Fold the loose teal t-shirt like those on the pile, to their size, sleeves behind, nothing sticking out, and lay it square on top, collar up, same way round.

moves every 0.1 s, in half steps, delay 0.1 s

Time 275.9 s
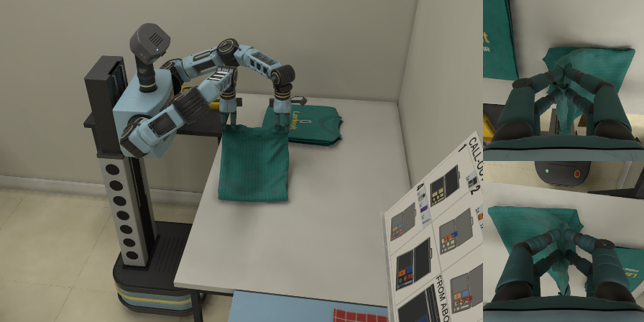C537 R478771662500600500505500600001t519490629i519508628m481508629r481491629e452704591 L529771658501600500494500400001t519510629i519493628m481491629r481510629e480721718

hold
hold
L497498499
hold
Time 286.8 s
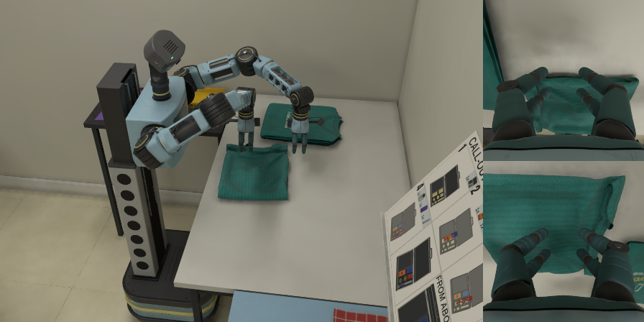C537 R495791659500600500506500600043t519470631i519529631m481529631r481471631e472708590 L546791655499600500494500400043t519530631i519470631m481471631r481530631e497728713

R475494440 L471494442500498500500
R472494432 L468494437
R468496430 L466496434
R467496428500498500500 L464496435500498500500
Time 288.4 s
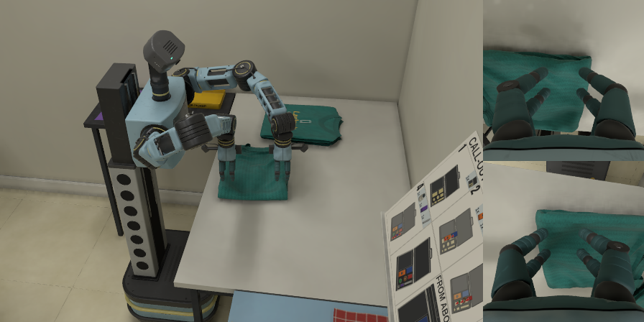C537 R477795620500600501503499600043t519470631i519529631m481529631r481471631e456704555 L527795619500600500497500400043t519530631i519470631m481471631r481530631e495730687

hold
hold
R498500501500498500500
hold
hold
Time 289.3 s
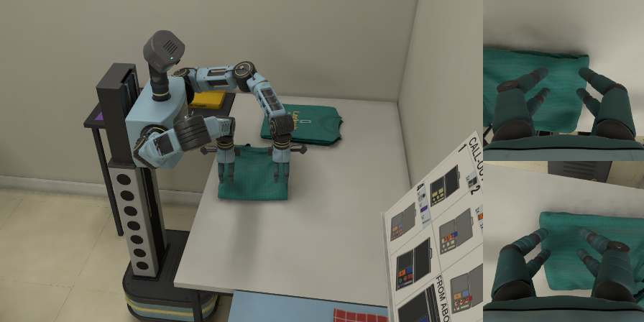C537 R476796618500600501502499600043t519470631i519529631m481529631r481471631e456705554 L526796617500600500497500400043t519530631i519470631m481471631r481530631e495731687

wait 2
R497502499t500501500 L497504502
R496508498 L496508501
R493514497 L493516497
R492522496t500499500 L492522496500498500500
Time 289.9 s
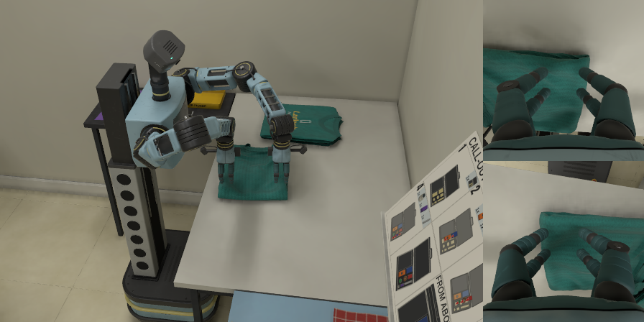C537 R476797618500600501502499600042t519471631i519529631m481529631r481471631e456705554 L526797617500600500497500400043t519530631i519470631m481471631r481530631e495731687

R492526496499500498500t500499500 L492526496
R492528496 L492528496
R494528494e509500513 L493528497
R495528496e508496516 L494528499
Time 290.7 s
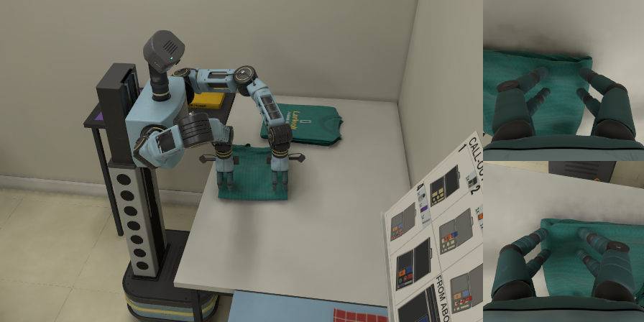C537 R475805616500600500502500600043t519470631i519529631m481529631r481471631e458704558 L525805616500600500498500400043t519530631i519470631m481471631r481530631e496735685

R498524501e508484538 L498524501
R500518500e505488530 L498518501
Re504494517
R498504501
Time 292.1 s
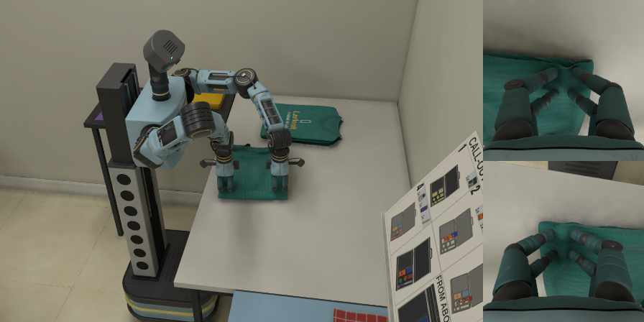C537 R475810616500600500502500600019t519481629i519516628m481515629r481484628e460701565 L525810616500600500499500400017t519518629i519485628m481486628r481514628e496737685

Rt500499501i500503501m500503501r500498501 L498496504t500502502i500497502m500497502r500504502
Rt500497502i500505502m500506502r500495502 Lt500504501i500494502m500493502r500507502
R499498503t500496501i500507502m500507502r500494502 Lt500505501i500493502m500491502r500509502
Rm500506501 L498498501i500494502
Li500496501
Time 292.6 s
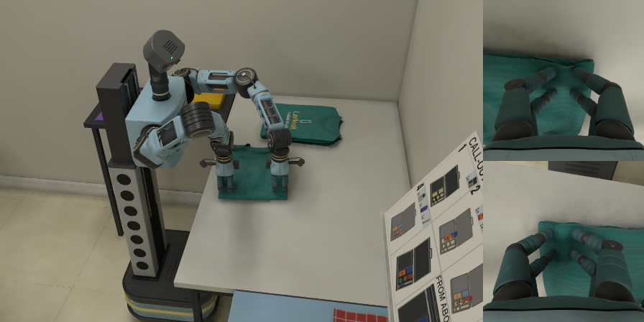C537 R475810616500600500502500600026t519478631i519520630m481520631r481480630e459700565 L525810616500600500499500400024t519521630i519480630m481481630r481519630e496737685

Rr500498500
hold
Rt500501500i500498500m500498500r500502500 Li500501500m500501500r500499500
Rt500506499i500491498m500491498r500509498 Lt500494498i500511497m500510497r500490497
R498498501t500511497i500484495m500484495r500516495 Lt500488496i500520493m500519493r500481493
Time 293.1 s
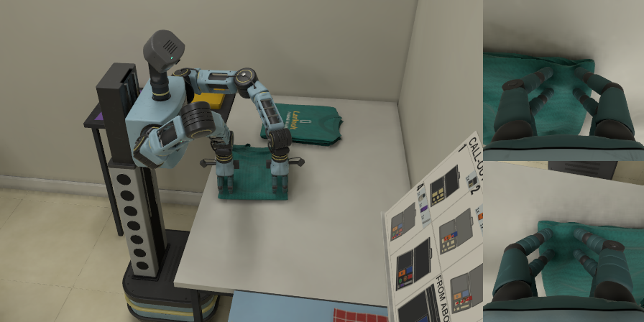C537 R475810616500600500502500600028t519477631i519522631m481523631r481478631e459700565 L525810616500600500499500400029t519523631i519478631m481477631r481523631e496737685

Rt500512496i500482494m500482494r500518494 Lt500485495i500524491m500523491r500477491
Ri500488496m500488496r500512496 Lt500487496i500520492m500520492r500480492
Rt500503500i500496500m500496500r500504500 Lt500492498i500510496m500510497r500490497
Ri500501502m500499501r500501501 L498498501t500495499i500506498m500506499r500494499
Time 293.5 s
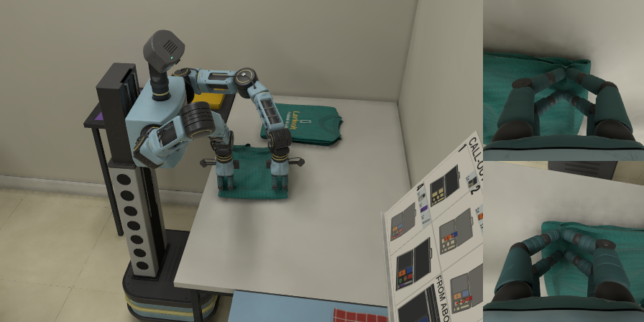C537 R475810616500600500502500600002t519488628i519506626m481509627r481492627e459700565 L525810616500600500499500400000t519511627i519495626m481494625r481506625e496737685

R498498501t500500501i500502502m500500501r500500501 Lt500496500i500504499m500504500r500496500
Rt500502500i500499500m500497499r500503499 L498496501t500495499i500506498m500506498r500494498
Rt500504499i500496498m500494498r500506498 Lt500493498i500508497m500508497r500492497
Rt500503500i500497499m500495499r500505499 Lt500494499i500507498m500507498r500493498
Rt500507497i500490495m500488495r500512495 Lt500489496i500514493m500514493r500486493
Rt500511495i500484492m500482491r500517491 Lt500488495i500516492m500516492r500485492
Rt500518491i500474484m500473483r500527483 Lt500482491i500524485m500524485r500477485
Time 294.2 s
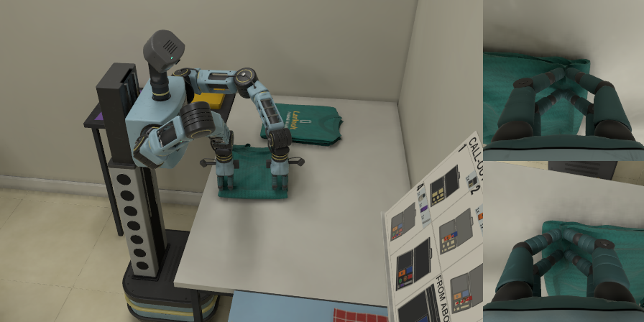C537 R475810616500600500502500600000t519491629i519506628m481508629r481493629e459700565 L525809616500600500499500400000t519510629i519494628m481495628r481505628e496737685

Rt500519490i500473483m500472482r500528482
Rt500521488i500471480m500469479r500530479 Lt500479488i500528481m500527481r500472481
Ri500471479m500469478r500531478 Lt500478487i500530479m500528480r500471479
hold
hold
hold
hold
hold
hold
hold
R497498502
R498498504
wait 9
R498496501 L498496501
R498492501 L498492501
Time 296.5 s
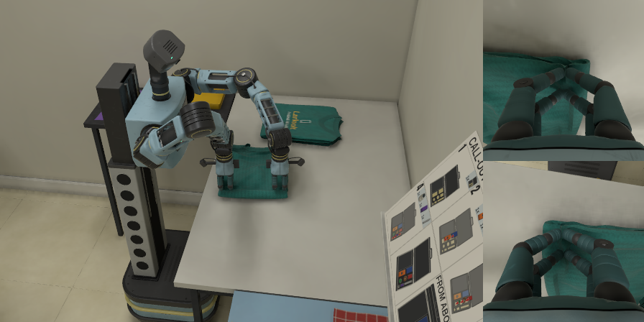C537 R475809617500600500502500600000t519491629i519506628m481508629r481493629e459700565 L525809616500600500499500400000t519510629i519494628m481495628r481505628e496737685

R498488501498498501500 L498486501
R498484501 L497482502
R498480501 L498480504
R498478501 L498478504
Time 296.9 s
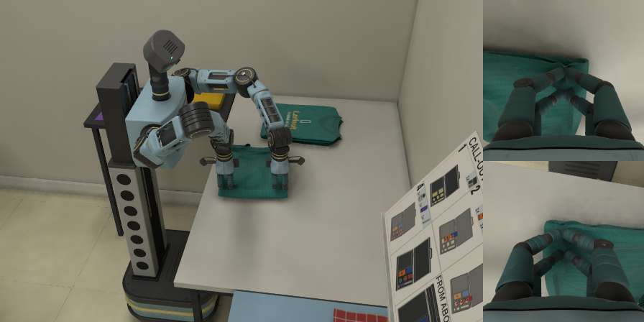C537 R475808617500600500501500600000t519491629i519506628m481508629r481493629e459700564 L525808616500600500499500400000t519510629i519494628m481495628r481505628e496736685

R498478501 L499478503
R497478502 L498476501
R497478502 L498476501
R498478501 L498478501
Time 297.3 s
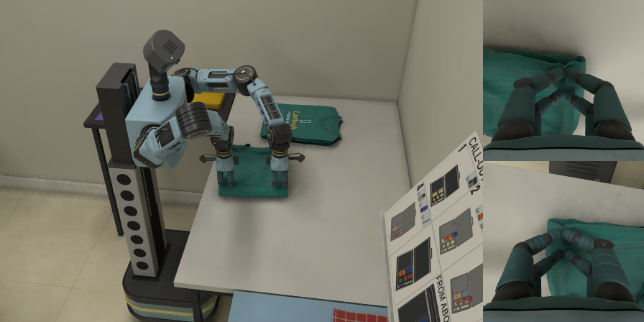C537 R475805617500600500501500600000t519491629i519506628m481508629r481493629e457699562 L525805616500600500499500400000t519510629i519494628m481495628r481505628e496734685

R498482501 L498482501
R498486501 L498486501
L498490501
hold
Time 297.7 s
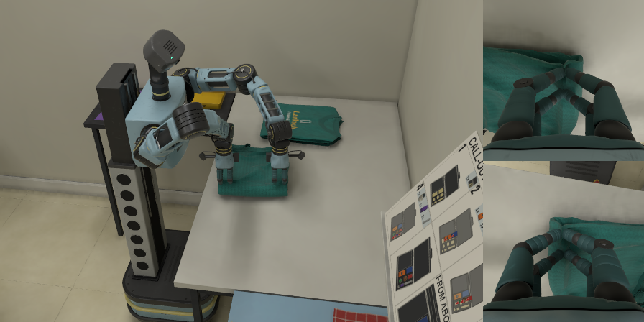C537 R475802617500600500501500600000t519491629i519506628m481508629r481493629e455699561 L525802616500600500499500400000t519510629i519494628m481495628r481505628e496733686

R499498503
hold
hold
R498498501
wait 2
R498494501 L499494503
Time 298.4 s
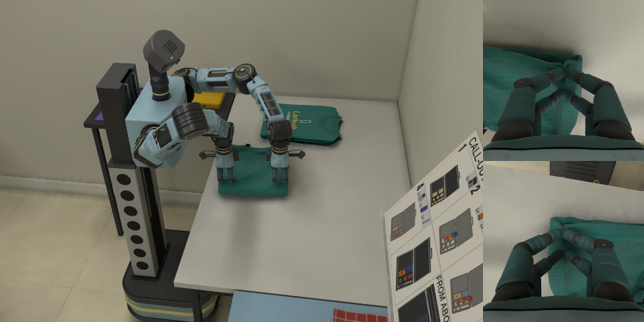C537 R475801617500600500501500600000t519491629i519506628m481508629r481493629e455699561 L525801616500600500499500400000t519510629i519494628m481495628r481505628e495733686

R498490501 L499488503
R498484504 L498482504500502500500
R498480504 L498478504
R498476504 L498476504
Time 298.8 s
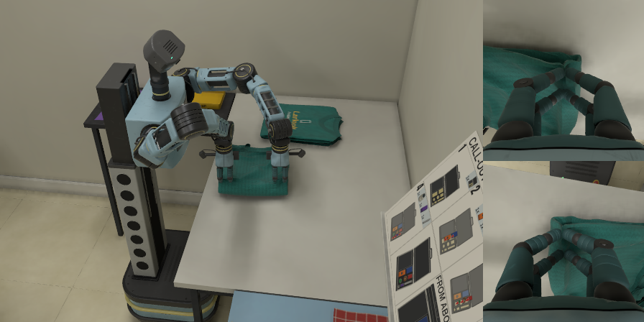C537 R475799617500600500501500600000t519491629i519506628m481508629r481493629e454698560 L525799616500600500499500400000t519510629i519494628m481495628r481505628e495732686

R499476503 L498476504e497486495
R499478503 L499478503
R499482503 L499482503
R498488501 L498488501
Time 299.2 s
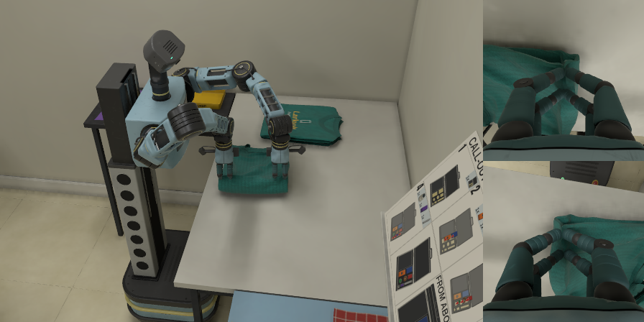C537 R475796617500600500501500600000t519491629i519506628m481508629r481493629e452698559 L525796616500600500498500400000t519510629i519494628m481495628r481505628e495730686

hold
hold
R497498502
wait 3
Lt500479488i500528480m500527481r500473481
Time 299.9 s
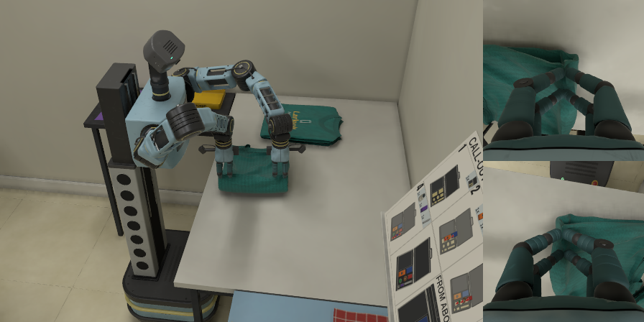C537 R475795617500600500501500600000t519491629i519506628m481508629r481493629e451698558 L525795616500600500498500400000t519510629i519494628m481495628r481505628e495729686

L497502502t500480489i500527482m500525483r500475483
Lt500485493i500520489m500518489r500481489
R498500501502500499500 L497504502t500497499i500504499m500502499r500497499
L499504503t500505502i500492503m500491503r500509503
L499504503t500509502i500487503m500487503r500512503
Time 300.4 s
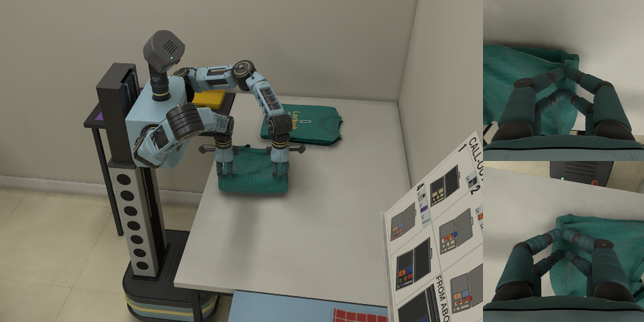C537 R475795617500600500501500600000t519491629i519506628m481508629r481493629e451698558 L525795616500600500498500400000t519510629i519494628m481494628r481506628e495729686

L498504501t500509502i500485503
L498504501i500490501m500492501r500509501
L497504502t500503500m500495501
L497504502500498500500t500504499i500496500m500494500r500506500
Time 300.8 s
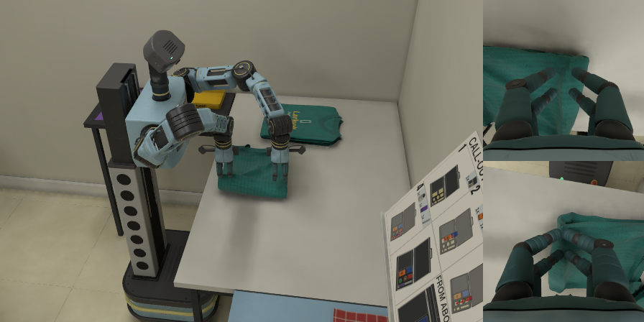C537 R475795617500600500501500600000t519491629i519506628m481508629r481493629e451698558 L525796616500600500498500400023t519519632i519480631m481482631r481518631e495730686

L497504502
L498504501m500497500
L498504501t500501500
hold
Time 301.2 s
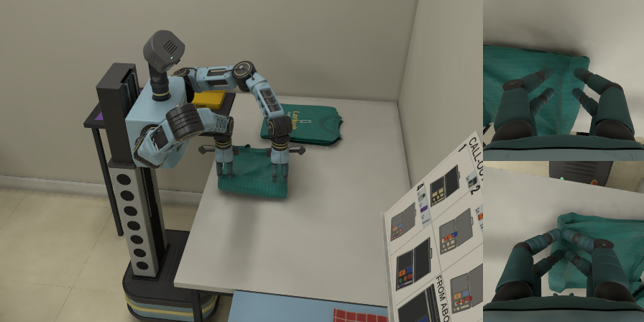C537 R475795617500600500501500600000t519491629i519506628m481508629r481493629e451698558 L525797616500600500499500400029t519523631i519477631m481477631r481522631e495730686

hold
hold
L499502503t500501500i500499500m500499500r500501500
L499506503t500503500i500497500m500497500r500503500
L499514503
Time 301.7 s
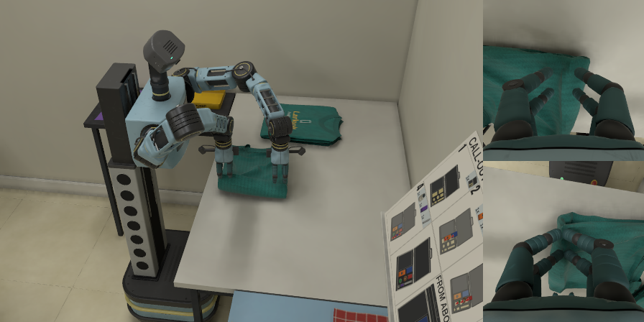C537 R475795617500600500501500600000t519491629i519506628m481508629r481493629e451698558 L525798616500600500499500400030t519523631i519477631m481477631r481523631e495730686

L498520504t500503500i500497500m500496500r500504500
L498524504
L498524504t500503500i500497500m500497500r500503500
L499526503
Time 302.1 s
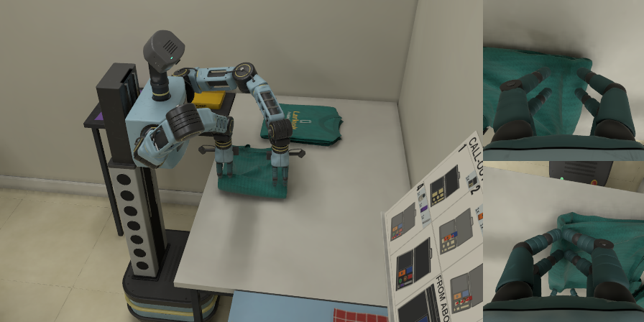C537 R475795617500600500501500600000t519491629i519506628m481508629r481493629e451698558 L525801617500600500499500400037t519527631i519474631m481473631r481527631e495732686

L498526501t500503500i500496500m500497500r500503500
L498526501
L498526501t500503500i500496500m500496500r500504500
L498526501
